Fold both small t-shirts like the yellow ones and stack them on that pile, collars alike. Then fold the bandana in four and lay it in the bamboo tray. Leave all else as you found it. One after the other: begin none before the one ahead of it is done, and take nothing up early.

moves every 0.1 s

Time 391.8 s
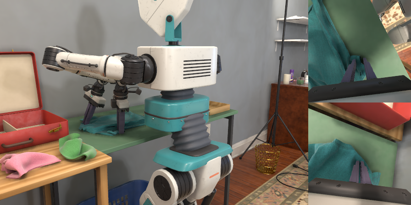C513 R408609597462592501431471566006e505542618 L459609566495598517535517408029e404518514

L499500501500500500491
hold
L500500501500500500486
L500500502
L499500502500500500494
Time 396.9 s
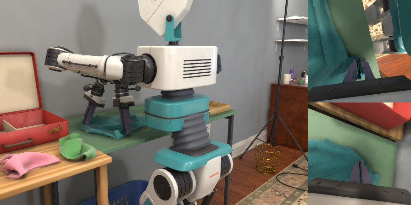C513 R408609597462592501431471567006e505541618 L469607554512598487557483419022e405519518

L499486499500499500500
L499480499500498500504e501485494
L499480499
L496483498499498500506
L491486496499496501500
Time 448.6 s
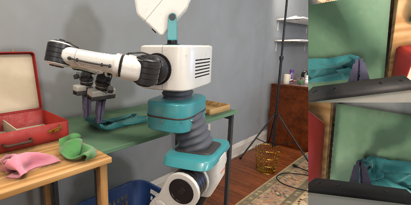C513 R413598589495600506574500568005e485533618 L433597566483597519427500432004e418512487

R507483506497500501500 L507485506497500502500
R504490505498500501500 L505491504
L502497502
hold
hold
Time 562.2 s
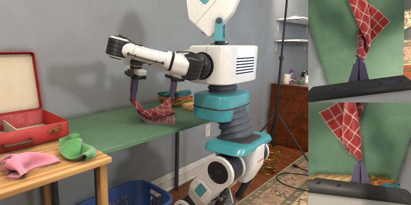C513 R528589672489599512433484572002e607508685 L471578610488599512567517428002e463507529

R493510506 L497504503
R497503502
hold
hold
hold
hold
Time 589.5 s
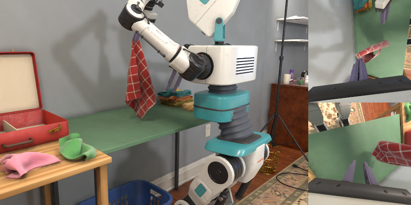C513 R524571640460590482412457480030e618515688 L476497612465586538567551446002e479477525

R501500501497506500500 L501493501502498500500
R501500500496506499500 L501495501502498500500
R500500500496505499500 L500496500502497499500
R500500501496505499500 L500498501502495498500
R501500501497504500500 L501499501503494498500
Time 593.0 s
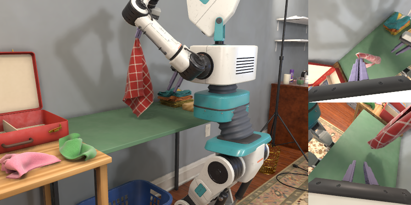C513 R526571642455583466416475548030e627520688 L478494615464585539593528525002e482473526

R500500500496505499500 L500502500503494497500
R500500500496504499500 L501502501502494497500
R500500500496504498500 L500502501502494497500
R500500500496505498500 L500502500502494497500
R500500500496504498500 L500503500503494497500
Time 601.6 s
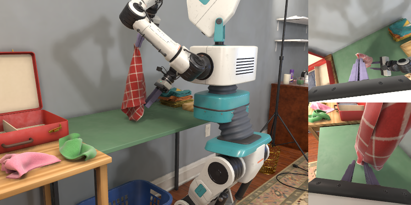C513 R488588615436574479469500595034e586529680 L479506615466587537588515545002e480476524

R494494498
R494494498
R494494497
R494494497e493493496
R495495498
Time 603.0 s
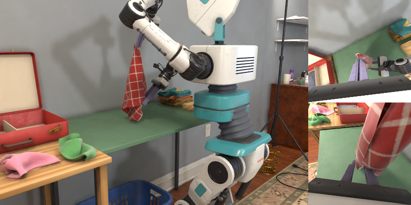C513 R484584613436574479469500595034e583526677 L479506615466587537588515545002e480476524

R500500498500500500490
R500500498500500500490
R501500498500500500490
R501500499500500500490
R500500500
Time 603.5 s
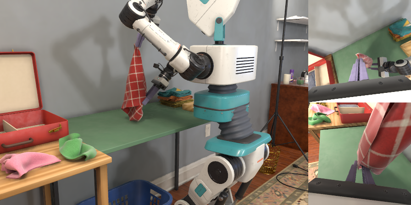C513 R485584612437575479469500595014e582526677 L479506615466587537588515545002e480476524

R500500500500500500493
R500500500500500500493
R500500500500500500493
hold
R500500500500500500495
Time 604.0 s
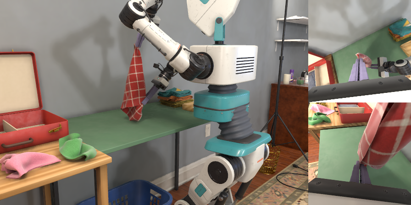C513 R485584612437575480469500595004e582526677 L479506615466587537588515545002e480476524

hold
hold
hold
hold
hold
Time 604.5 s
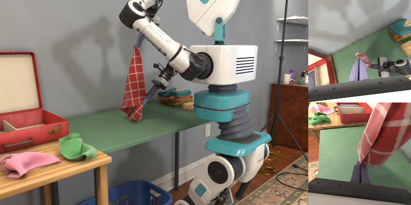C513 R485584612437575480469500595002e582526677 L479506615466587537588515545002e480476524

hold
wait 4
R508497502501499500500 L499501500499502501500
R515495505502498500500 L499501500499503502500
R518493507502497499500 L500501500499503502500
R518493507502497499500 L500501499498503501500
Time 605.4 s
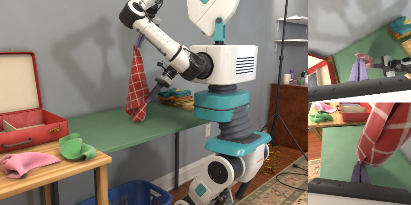C513 R491581614437575479466497594002e586524680 L478506615466586537589518541002e479476524

R517493507502497499500 L499502499498503501500
R516493507502497499500 L498502499499503502500
R515492507502496499500 L499502499499504502500
R515491509502496500500 L499501499498504501500
R514491510503497499500e515489505 L499501499498504501500
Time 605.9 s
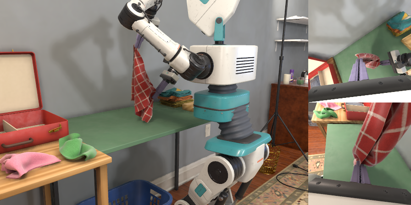C513 R499577619439576479460494592002e595520683 L478507614466587536592521534002e479477524

R514491510503498498500e514487504 L499502499498504502500
R513490510503498498500e513488503 L498502498498505502500
R513489510503498498500 L498502499497505501500
R513489510503498498500 L499502499497505501500
R513489511503498499500 L499502499497505502500
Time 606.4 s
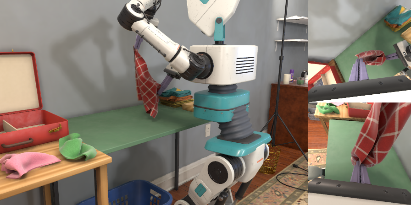C513 R507571625442579481457490590002e603514685 L477508614467587536594525524002e478478524

R513488511504497499500 L499502498498505502500
R514488511504497498500 L499502499498505502500
R513487511503498498500 L498502499498505501500
R512486511503498498500 L498502499497505501500
R512486511503498499500 L499502498497505502500
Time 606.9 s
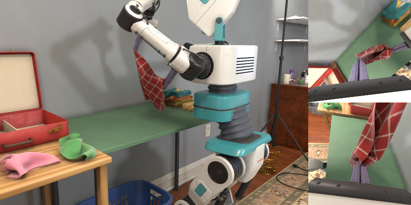C513 R513565630445582483453486587002e611510686 L476509613468588535595529515002e477479523

R512487511503498499500 L499501498498505502500
R508492507
R502497502
hold
hold
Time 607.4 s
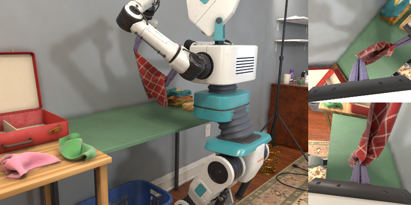C513 R516561633446583485451484586002e615509686 L476510612468588535595530510002e477479523

L500500500
hold
hold
hold
hold
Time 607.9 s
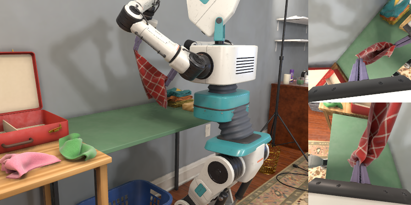C513 R517561633446583485451484586002e614509686 L476510612468588535595530510002e477479523

hold
hold
hold
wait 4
R504502499500499499500 L504509495498503500500
R507504499500498498500 L508519490496505499500
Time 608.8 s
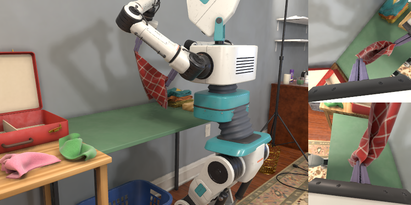C513 R518562633447583484450485585002e615509686 L477513611469589534595531507002e476480522

R508506499 L510522489495506499500
R508506499500499498500 L509522489494507499500e497505494
R508507500500499498500 L508522490495507499500
R507507500500498498500 L507521491495506499500
R506508500500498498500 L507522492495506499500
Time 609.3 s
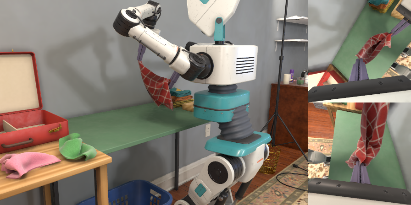C513 R521565632450585483447486584002e617511687 L481523606473592530595529494002e474484519

R505508501500498498500 L506522493495506499500
R505509501500499498500 L504522493495506499500
R504509502500499498500 L503522494495506499500
R504509502500498498500e502500500 L502522496495506499500
R503509503500498498500 L501522498496507499500
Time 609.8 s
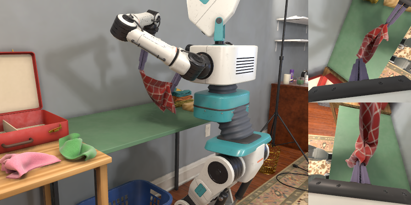C513 R524570633454587481444488582002e618512687 L483537603478595523594526479002e471488519

R503510503500499498500 L500522499496507499500
R502512503500499498500 L499522499497506500500
R501512505500498499500 L498523500497506500500e497506500
R501513505500498499500 L498524500497506499500
R500514506500498498500 L498523501497506499500
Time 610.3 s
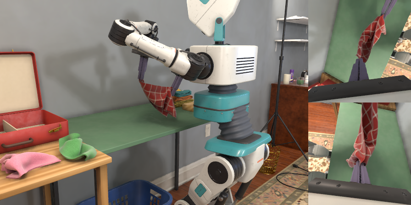C513 R525577636457588480441490580002e618515688 L483549602482596519591524467002e469493520

R498514506 L497523501497506499500
R498515506500499498500 L497522501497506499500
R499515507500498498500 L497522501497506500500
R499514506 L497522502497506500500
R498513506500499499500 L498521503497506499500
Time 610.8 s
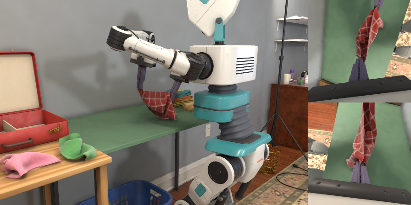C513 R524585639461589478439492579002e617519688 L481562603485598515587520455002e466499522

R497513507500499499500 L497520503498506499500
R497513507500499499500 L496520503498505500500
R497512508500499499500 L495519504498505500500
R497511508499499499500 L495518506498505499500e498505506
R496511508499499499500 L494518507499504499500
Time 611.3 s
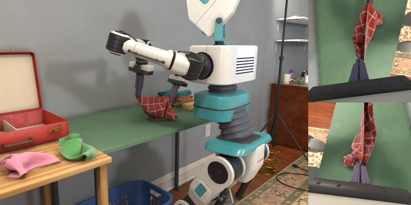C513 R522592643463590477437494578002e616523688 L479572606488598513582517446002e465503525

R495511508500499499500 L493518508499504500500
R495511508500499499500 L493517508498505500500
R494511509500499499500 L493517507498505499500
R494511509500499499500 L493517508499504499500
R495510509500498499500 L493517508499504500500
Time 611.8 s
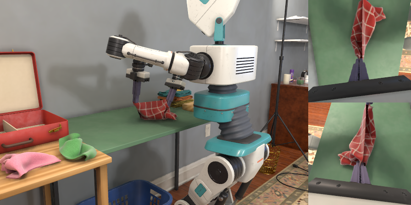C513 R519598648466591476435496576002e613526688 L475582610490599510578514439002e464507530

R495510509 L493517508499504500500
R494510509499499500500 L493517508500504500500
R493510508499499499500 L492518507500504501500
R493509509499499499500 L492517508500503501500
R494509510500498499500 L492517508500503500500
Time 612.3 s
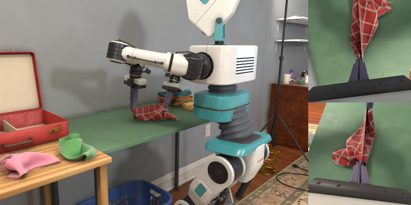C513 R516603653468591473434498575002e610529688 L471592615490599510573514434002e463512535

R494509510499498500500 L492516509500503500500
R492508509499499500500e491503498 L492516509500504501500
R493508509499499499500 L493515508500503501500
R496505506 L495510505500502500500
R499502502 L498504501500501500500
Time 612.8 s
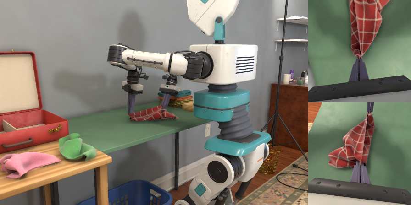C513 R513607657470591471432500573002e607531687 L467599618491599510570514430002e463516539

L500499500
hold
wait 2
R500500500 L503501502
R500501500 L506502505
R500502501 L507503506
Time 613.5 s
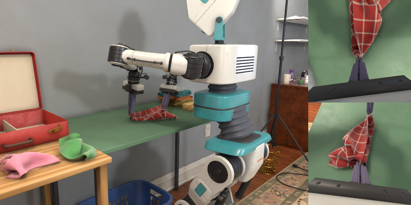C513 R513607657469591471432500573002e607531687 L469599619490599510570514430002e463516540

R499502501500500500514 L506502506
R498501501500500501511 L505502505
R498500502 L504502504
R499498502500500500500
R500496501 L501501501
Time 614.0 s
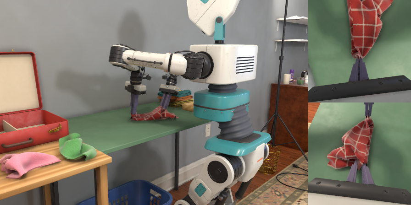C513 R512607658469591471432500573016e607532687 L471600621490599510570514430002e464516543

R501494501
R501493501
hold
hold
hold
hold
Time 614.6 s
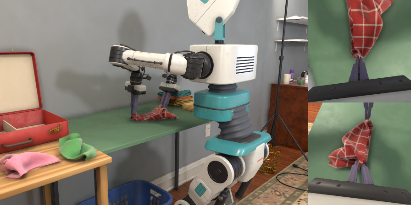C513 R513605658469591471432500573013e607531687 L471600622490599510570514430002e464516543

hold
R501497500
R503495501
R503494502
R502495501
R501496500
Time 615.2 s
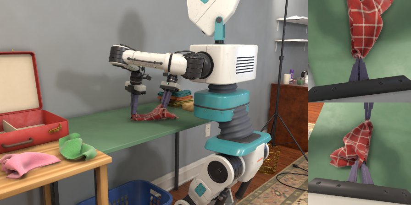C513 R514603659469591471432500573013e608530687 L471600622490599510570514430002e464516543

hold
hold
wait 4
R502498501
R503495502499500499493
R503496501499500499493
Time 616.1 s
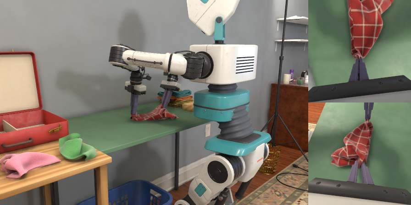C513 R514602659469591471432500573013e609529687 L471600622490599510570514430002e464516543

R501498500500500500493
R501500499
R501500499500500500495
hold
hold
hold
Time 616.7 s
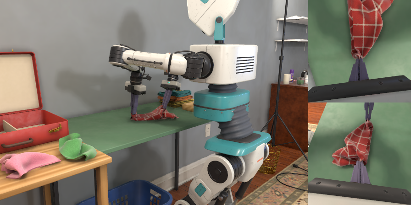C513 R515601659470591471432501573002e609529688 L471600622490599510570514430002e464516543

hold
hold
R501494500501501500500 L500494499
R503488501503501500500 L501489499
R504485501503500500500 L501486499
R504485501503500499500 L501486499
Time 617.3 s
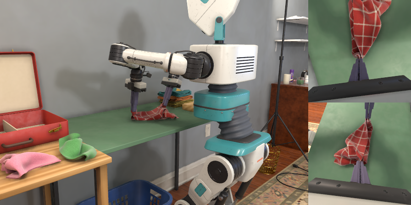C513 R516596659469592474432498574002e611526688 L471596621490599510570514430002e464515542

R504484502503500499500 L501486498
R503484501 L502485498e502490498
R503485501502500499500e503489500 L502484498
R504484501503500499500 L501485498
R503483500503500499500 L500484497
